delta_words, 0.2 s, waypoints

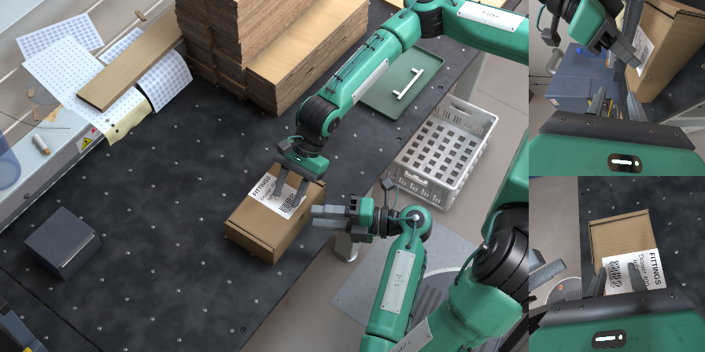R 27 1356 820, -34 81 -47, -81 0 58, 40. L 91 1317 744, -98 13 18, 11 99 -10, 40. Base. Camera 2308, -2 84 54, 100 2 0

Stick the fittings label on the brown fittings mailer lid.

R right 14 up 30 away 13 tipaway 0 open 8 L right 0 B500500500
